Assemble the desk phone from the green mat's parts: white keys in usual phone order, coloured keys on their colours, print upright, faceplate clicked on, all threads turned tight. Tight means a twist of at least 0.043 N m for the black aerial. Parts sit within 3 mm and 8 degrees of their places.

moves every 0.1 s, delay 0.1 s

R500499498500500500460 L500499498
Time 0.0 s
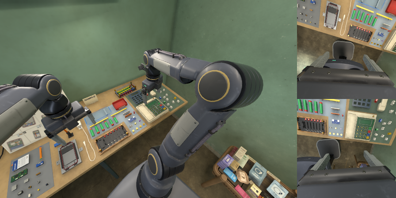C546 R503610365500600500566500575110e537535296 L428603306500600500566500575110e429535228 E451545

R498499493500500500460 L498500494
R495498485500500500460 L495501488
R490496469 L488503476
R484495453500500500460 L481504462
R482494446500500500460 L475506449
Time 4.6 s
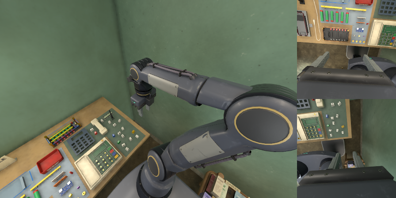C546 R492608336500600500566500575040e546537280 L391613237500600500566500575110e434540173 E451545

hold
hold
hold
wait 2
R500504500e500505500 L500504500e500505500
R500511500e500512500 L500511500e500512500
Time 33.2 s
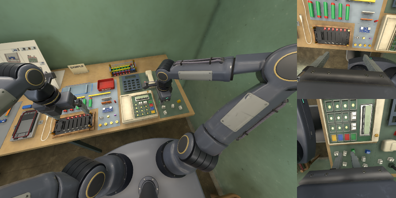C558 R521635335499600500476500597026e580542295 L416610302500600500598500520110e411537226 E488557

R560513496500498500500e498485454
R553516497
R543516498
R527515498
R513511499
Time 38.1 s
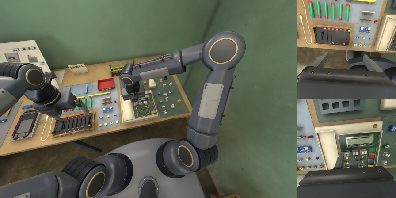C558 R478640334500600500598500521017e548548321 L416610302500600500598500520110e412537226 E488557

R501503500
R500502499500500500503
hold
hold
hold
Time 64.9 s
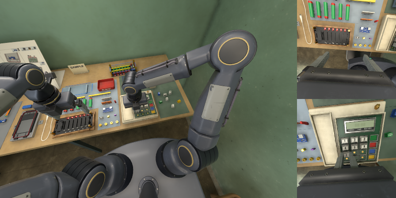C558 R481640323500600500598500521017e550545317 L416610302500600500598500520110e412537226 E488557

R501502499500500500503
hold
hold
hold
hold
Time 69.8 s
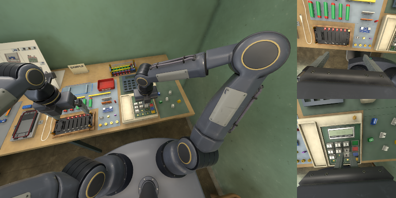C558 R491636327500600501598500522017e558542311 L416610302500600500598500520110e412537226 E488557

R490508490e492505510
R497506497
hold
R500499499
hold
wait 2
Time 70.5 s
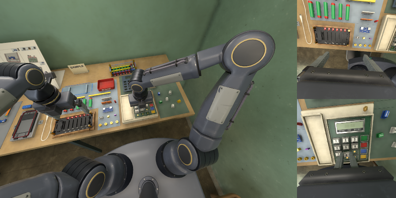C558 R488638325500600500598500522017e556543313 L416610302500600500598500520110e412537226 E488557

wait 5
R501502499
R502505499
R502506499
R501505499
hold
R501502499500500500503
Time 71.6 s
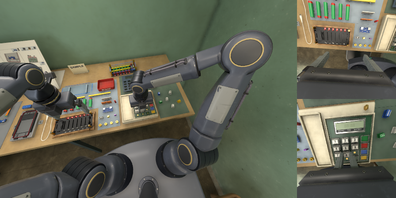C558 R488640325500600500598500522017e556543314 L416610302500600500598500520110e412537226 E488557

hold
hold
hold
hold
hold
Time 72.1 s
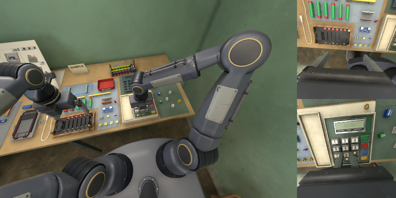C558 R488641325500600500598500522020e556543314 L416610302500600500598500520110e412537226 E488557

hold
R500491500500499500500
R502484503500497500500
R510484517499489500500
R518489534498480499506
R525494548497471498500
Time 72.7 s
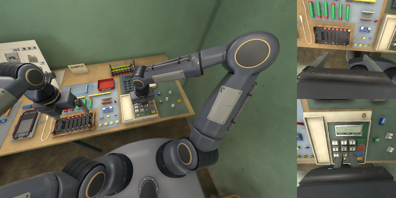C558 R492635332500600498593500537020e560544314 L416610302500600500598500520110e412537226 E488557

R528498554497466498500e517520520
R529499556497463498500e515523522
R530500557498462497500e511524522
R530502557499461497500e507524523
R530505558499461496500e505525523
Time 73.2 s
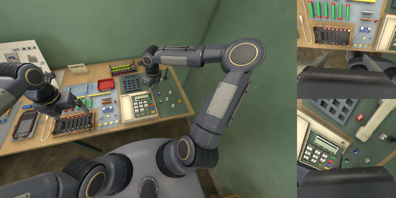C558 R507635362507600495552501586026e567556325 L416610302500600500598500520110e412537225 E488557

R529510556499463496500e502526522
R526514552500468497500e500526520
R523515545501474497500e499523517
R517513535501481498500e498519514
R510511521501489499500
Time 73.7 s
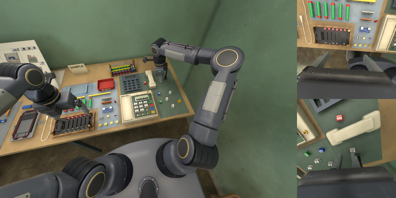C558 R519642386513599499502501600026e567568334 L416610302500600500598500520110e411537225 E488557

R505510511501495499500
R502506503
hold
R500499500
hold
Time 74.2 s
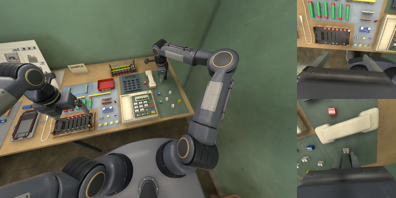C558 R521645390514599500498500600026e567570336 L416610302500600500598500520110e411537225 E488557

hold
R500504498
R500507498
R500509498
R500507499
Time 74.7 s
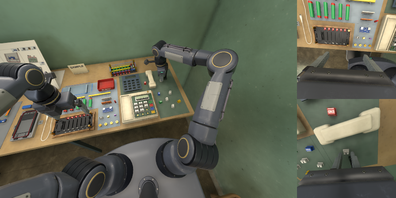C558 R521647389514599500498500600026e567571336 L416610302500600500598500520110e411537225 E488557

R500505499
R500502499501499501489
hold
R500499499500500500500
hold
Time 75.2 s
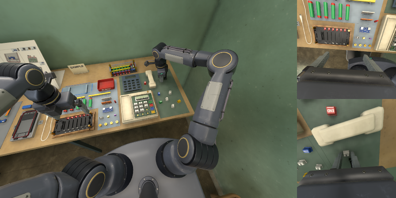C558 R521649389514599501497500600018e567571336 L416610302500600500598500520110e411537225 E488557

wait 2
R500499499
R499494496500498500500
R497487491500495500500
R492480478500486500500
R487477465500475500500e509482484
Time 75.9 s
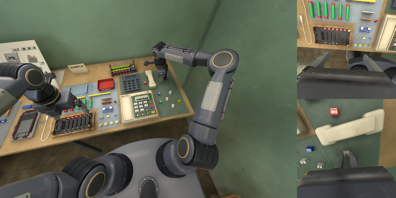C558 R520645387514599501492500600017e568568334 L416610302500600500598500520110e411537225 E488557

R482476454500464500500e512480481
R479478448500456500500e512481480
R477485444500450500500e511484481
R477492443499448500500e510489485
R477497443499449500500e507493490
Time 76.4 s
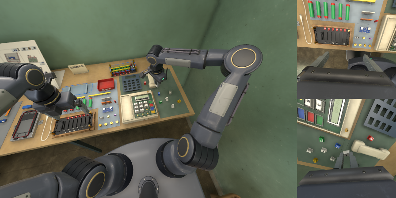C558 R509635362510599511427500568017e574559324 L416610302500600500598500520110e411537225 E488557

R476499442499449500500e505496494
R477500444499454501500e501499498
R479500448499462501500e498501502
R483500455500470500500e494501505
R486501464500478500500
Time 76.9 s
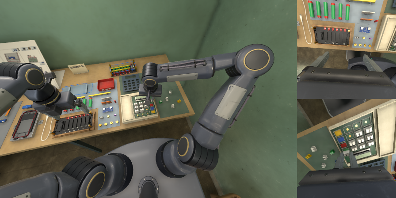C558 R498635334499599514400500494017e573557323 L416610302500600500598500520110e411536226 E488557

R492505480499488500500
R497508492
R499506498499499501500
R500503499
R501500500500500500500
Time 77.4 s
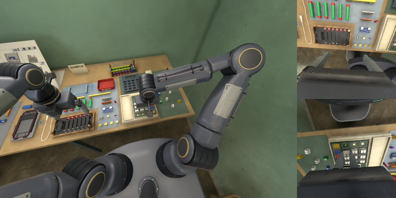C558 R495638326497599513402500478017e572559325 L416610302500600500598500520110e412537226 E488557

hold
hold
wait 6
R500503499
R500505499
R500506499
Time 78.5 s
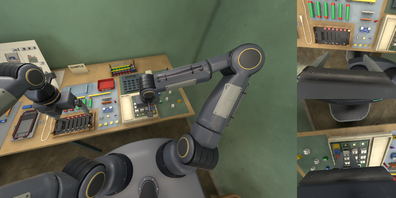C558 R495639327497599513402500478017e571559326 L416610302500600500598500520110e412537226 E488557

R500504499
R501503499
R501503499500500500503
hold
hold
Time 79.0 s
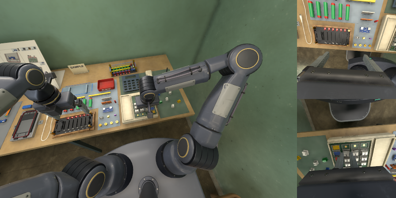C558 R495641327497599513402500478017e571560326 L416610302500600500598500520110e412537226 E488557

hold
hold
hold
R500492499500502500500
R503484500500507500500
R516484503499523500500
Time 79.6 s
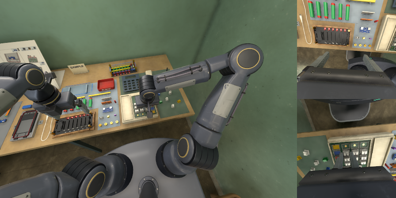C558 R495638327498599513402500482020e571558325 L416610302500600500598500520110e412537225 E488557

R532489506497539500505e521483470
R541494509496550501500e525483463
R544498509496554501500e522482460
R542500509497555502500e516481459
R541502509497556502500e511482459
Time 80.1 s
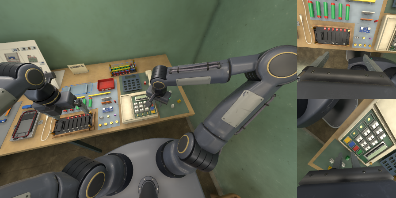C558 R514635331504600506422499563025e582548306 L416610302500600500598500520110e411537226 E488557

R540507509498555503500e506484463
R538512508498552503500e503488470
R534516507499544503500e502492479
R528517506500533502500
R519515504500520501500
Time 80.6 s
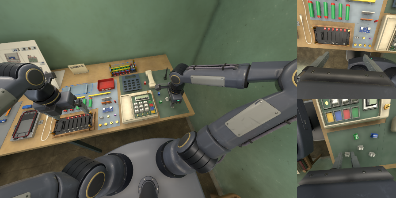C558 R533642336500600500497500600025e584543292 L416610302500600500598500520110e411537226 E488557

R509511502500509500500
hold
R500502500
R500500499
hold
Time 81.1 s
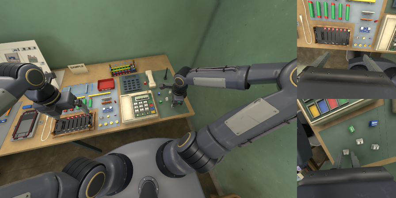C558 R535645336500600500505500600025e585544293 L416610302500600500598500520110e411537226 E488557

hold
R500503499
R500507499500500501500
R500508499
R500507499
R500505499
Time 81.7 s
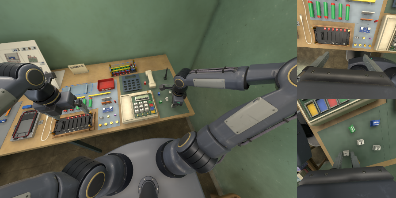C558 R535648336499600500505500600025e586545295 L416610302500600500598500520110e411537226 E488557

R500502499500500500489
hold
R500500499
hold
R499499499500499500500
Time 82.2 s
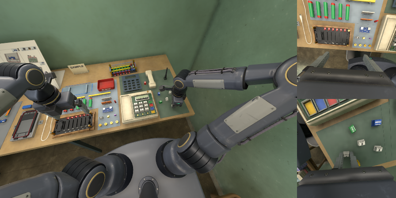C558 R535649336500600500505500600017e586546296 L416610302500600500598500520110e411537226 E488557

R496493498500497500500
R490486496500492500500
R477477491501479500500
R463473486501464500500e496501506
R454475483500452500500e498509523
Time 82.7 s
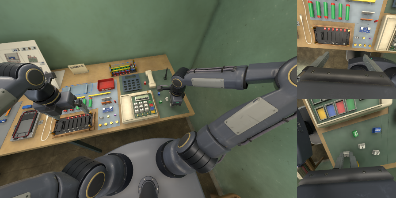C558 R528642334500600501484499599017e584544295 L416610302500600500598500520110e411537226 E488557

R450481482499444500500e496517539
R449489482499441500500e488522551
R449496481500442500500e478525556
R447500480500444501500
R447501480500447501500
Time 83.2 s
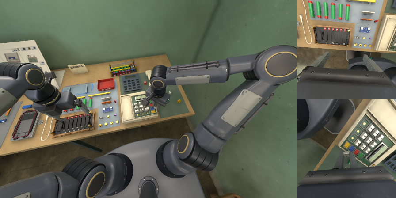C558 R502635325500600500408500539017e575555320 L416610302500600500598500520110e411537226 E488557

R453502482500457500500
R464502486500470500500
R476504490500482501500
R487506494500491501500
R496505497
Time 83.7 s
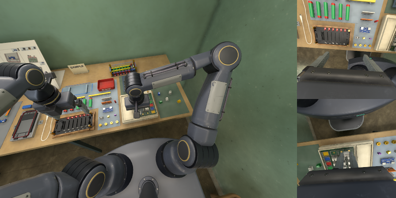C558 R483637317500600499402500480017e557562333 L416610302500600500598500520110e412537225 E488557

hold
hold
hold
hold
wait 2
R500502500
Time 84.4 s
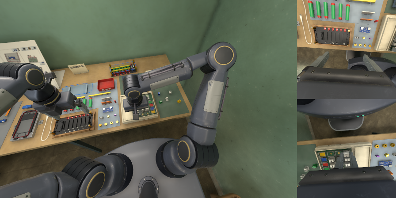C558 R482638317500600499402500479017e557562334 L416610302500600500598500520110e412537225 E488557

R500505500
R500506500e498506505
R500505499
R500503499
R501502499500500500503
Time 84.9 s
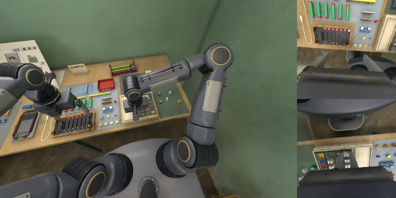C558 R482641317500600499402500479017e556564335 L416610302500600500598500520110e412537225 E488557

hold
hold
hold
hold
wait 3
R500491499500501500500
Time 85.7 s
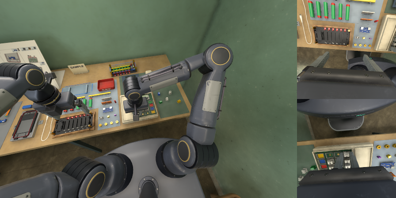C558 R482641317500600499402500479020e556565335 L416610302500600500598500520110e412537226 E488557

R502484501500505500500
R514484512500516500500
R529489524500528500506
R541494534500540500500
R546498538501548500500e541487469
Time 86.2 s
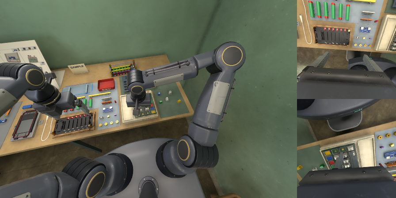C558 R490635324500600499400500508021e568558326 L416610302500600500598500520110e412537225 E488557

R548500540501552500500
R547500540500554500500
R547501541500556500500
R546505539500553499500
R546510538500550499500e510498488
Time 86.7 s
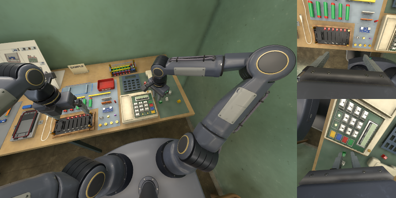C558 R514636346499600500450500587026e581552311 L416610302500600500598500520110e411537226 E488557

R541514535501543499500e509504497
R534515529501533499500
R527513523501524500500
R517511514500514500500
R509510506500507500500
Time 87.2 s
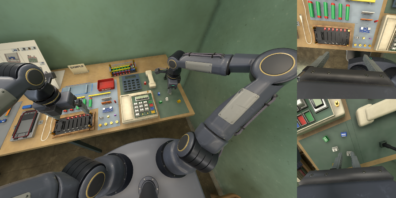C558 R533643361500600500511500599026e585554311 L416610302500600500598500520110e411537225 E488557

R503506501
hold
R500499499
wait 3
R499499500
hold
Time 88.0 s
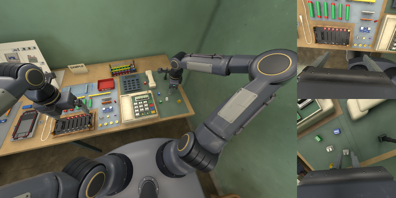C558 R534645362500600500514500599026e585555312 L416610302500600500598500520110e411537225 E488557

hold
hold
R500503498
R500507497
R501509498
R500507499
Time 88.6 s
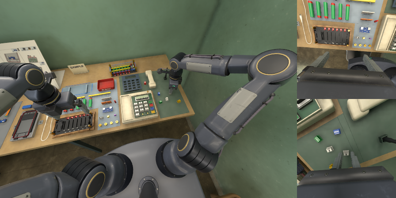C558 R534647362500600500514500599026e585556313 L416610302500600500598500520110e411537225 E488557

R500505499
R500503499500500500489
hold
hold
hold
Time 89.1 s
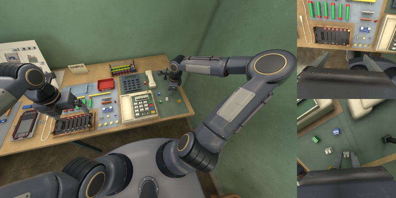C558 R534649362500600500514500599026e585556314 L416610302500600500598500520110e411537225 E488557

hold
hold
R500498499
R498493497500498500500
R494487494500495500500
R485481484500484500500
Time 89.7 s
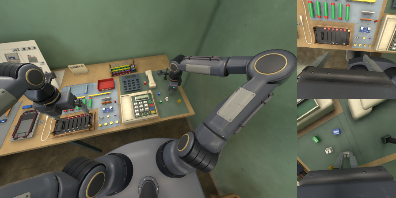C558 R533647361500600500512500599017e585555312 L416610302500600500598500520110e411537225 E488557

R475477475500472500500
R467476467501459500500e496494495
R463479464500451500500e497499501
R464486464500448500500e495503509
R464492463500447500500e492506515
